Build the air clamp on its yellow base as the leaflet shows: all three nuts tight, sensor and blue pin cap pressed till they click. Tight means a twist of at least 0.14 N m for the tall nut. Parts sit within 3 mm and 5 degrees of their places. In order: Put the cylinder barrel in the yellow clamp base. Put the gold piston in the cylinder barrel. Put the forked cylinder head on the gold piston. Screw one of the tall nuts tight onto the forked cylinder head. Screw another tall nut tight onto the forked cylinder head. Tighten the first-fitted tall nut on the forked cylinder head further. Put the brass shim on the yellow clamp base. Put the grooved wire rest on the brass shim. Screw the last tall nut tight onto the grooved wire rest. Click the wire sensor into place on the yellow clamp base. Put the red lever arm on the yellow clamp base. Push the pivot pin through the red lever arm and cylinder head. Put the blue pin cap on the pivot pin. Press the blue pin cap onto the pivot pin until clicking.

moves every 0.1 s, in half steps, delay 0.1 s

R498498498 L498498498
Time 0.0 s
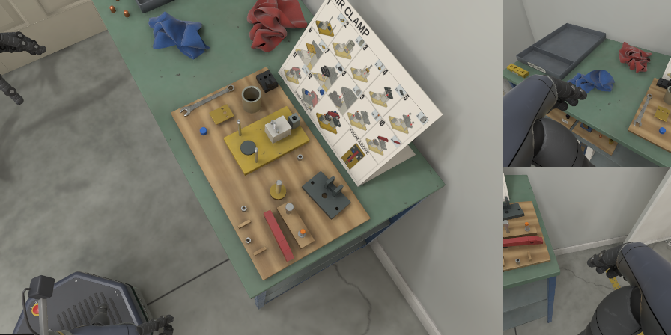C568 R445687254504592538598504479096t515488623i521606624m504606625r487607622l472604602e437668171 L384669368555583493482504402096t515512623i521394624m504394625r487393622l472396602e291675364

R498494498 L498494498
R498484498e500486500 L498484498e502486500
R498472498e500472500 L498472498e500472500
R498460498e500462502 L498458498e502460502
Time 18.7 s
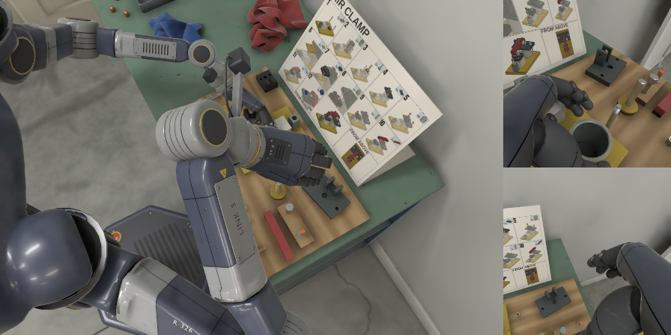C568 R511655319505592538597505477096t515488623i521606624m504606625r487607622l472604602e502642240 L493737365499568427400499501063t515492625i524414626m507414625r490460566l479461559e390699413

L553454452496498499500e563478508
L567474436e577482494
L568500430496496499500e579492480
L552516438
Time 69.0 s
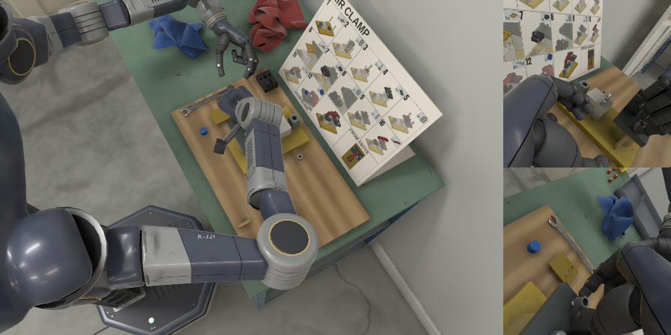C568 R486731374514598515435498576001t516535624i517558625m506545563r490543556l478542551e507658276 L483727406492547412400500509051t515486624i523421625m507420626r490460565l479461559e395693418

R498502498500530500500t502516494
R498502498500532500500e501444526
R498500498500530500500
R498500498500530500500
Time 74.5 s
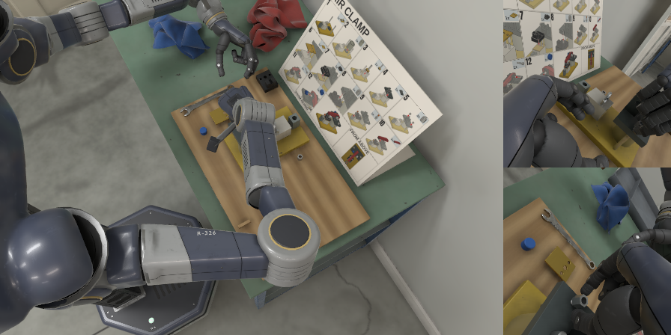C568 R486731374517598514438500579008t515530624i515563625m507543574r490541566l479539559e508654276 L483727406492547412400500509051t515486624i523421625m507420626r490460565l479461559e395694418

R498500498500486500500
Re498512502
hold
hold
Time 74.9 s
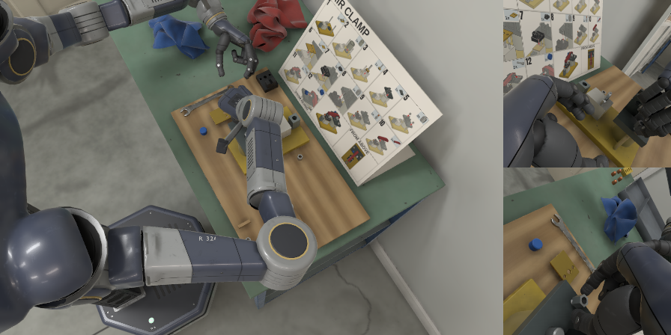C568 R486731374515598515431500572008t515530624i515563625m507543574r490541566l479539559e507661275 L483727406492546412400500509051t515486624i523421625m507420626r490460565l479461559e395694418

R497498496500502500500t500504500i500496500
hold
R499498496500502500500i500495500
R498498498500504500500t500503500i500497500
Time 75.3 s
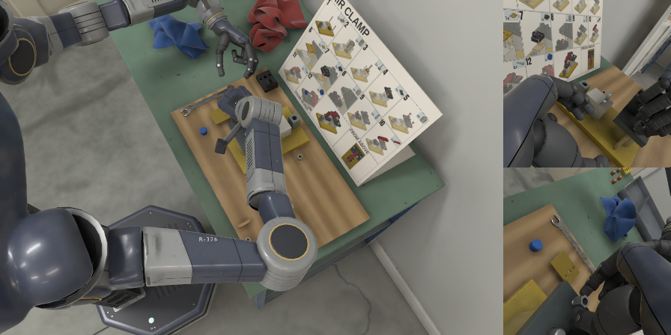C568 R486731374515598515432500573004t515533624i515560626m507543574r490541566l479539559e507661275 L483727406492547412400500509051t515486624i523421625m507420626r490460565l479461559e395694418

R498500498500518498500t500503501i500500499e505470507
R498500498500532498500t500501501
R498498498500538500500t501504499i501493498
R498498500500538500500t501509496i502486496m500500497r500500497l500501498e502430531
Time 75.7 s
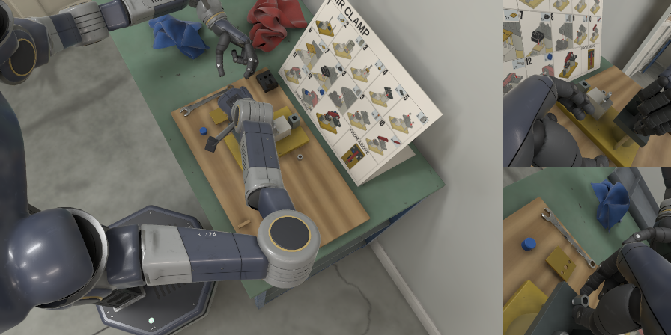C568 R486731374518598512445500584003t515534625i515561625m507543574r490541566l479539559e508655276 L483727406492547412400500509051t515486624i523421625m507420626r490460565l479461559e395694418

R498498500500538500500t502514494i503482494l501500497
R498498498500540500500m500500497r500500497
R496498497500542500500m500500497r500500497l501501497
R496498497500542500500m500500497r500500497l501500498
